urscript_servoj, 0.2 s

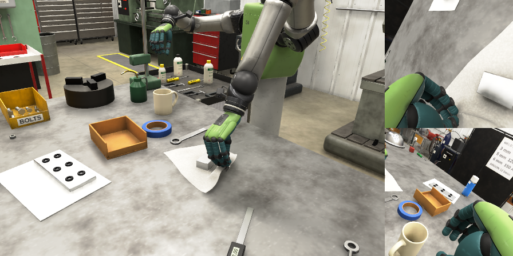R joints 71 63 -60 124 85 -49 20, 477 -119 1136, 8 37 -93, 70 64 32, 25, tips 15 27 124, 21 66 125, 4 67 126, -13 67 121, -28 70 110. L joints -41 146 -19 105 32 -11 112, 485 525 957, -14 22 -97, -98 -19 10, 0, tips 16 -39 123, 21 -53 124, 5 -51 125, -12 -47 122, -27 -49 109. Camera 799 1168 1398, -30 -85 -43, -94 33 1
servoj([1.2393, 1.1034, -1.0500, 2.1711, 1.4819, -0.8517, 0.3498]) # right
rq_move(190) # right
set_thumb([0.015, 0.027, 0.124]) # right
set_index([0.021, 0.066, 0.125]) # right
set_middle([0.004, 0.067, 0.126]) # right
set_ring([-0.013, 0.067, 0.121]) # right
set_little([-0.028, 0.070, 0.110]) # right
servoj([-0.7079, 2.5419, -0.3334, 1.8353, 0.5514, -0.1914, 1.9535]) # left
rq_move(255) # left
set_thumb([0.016, -0.039, 0.123]) # left
set_index([0.021, -0.053, 0.124]) # left
set_middle([0.005, -0.051, 0.125]) # left
set_ring([-0.012, -0.047, 0.122]) # left
set_little([-0.027, -0.049, 0.109]) # left

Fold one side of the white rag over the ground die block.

servoj([1.2384, 1.1044, -1.0497, 2.1703, 1.4836, -0.8502, 0.3478]) # right
servoj([-0.7063, 2.5395, -0.2745, 1.8391, 0.8859, -0.2618, 1.6031]) # left
set_thumb([0.017, -0.053, 0.118]) # left
set_index([0.021, -0.046, 0.122]) # left
set_middle([0.005, -0.046, 0.123]) # left
set_ring([-0.012, -0.048, 0.122]) # left
set_little([-0.028, -0.050, 0.109]) # left
